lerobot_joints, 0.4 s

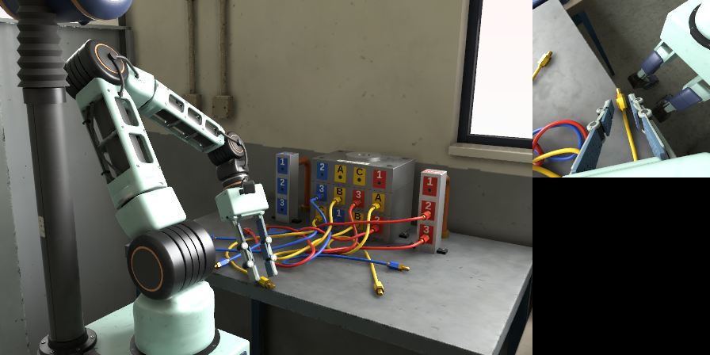R joints -88 36 -78 124 9 64 112, 320 26 34, -17 -47 -86, -94 34 0, 34. Torso joints 247. Base. Camera -515 -555 474, 81 55 -23, 56 -83 0
{"j1.pos": -88.4, "j2.pos": 35.5, "j3.pos": -78.1, "j4.pos": 124.4, "j5.pos": 9.2, "j6.pos": 63.7, "j7.pos": 112.4, "grip.pos": 24, "t1.pos": 247.5, "forward.pos": 0.0, "left.pos": 0.0, "turn_left.pos": 0.0}

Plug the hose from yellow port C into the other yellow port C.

{"j1.pos": -88.3, "j2.pos": 35.9, "j3.pos": -77.4, "j4.pos": 125.3, "j5.pos": 9.8, "j6.pos": 61.9, "j7.pos": 112.5, "grip.pos": 24, "t1.pos": 247.5, "forward.pos": 0.2, "left.pos": 0.0, "turn_left.pos": 0.0}
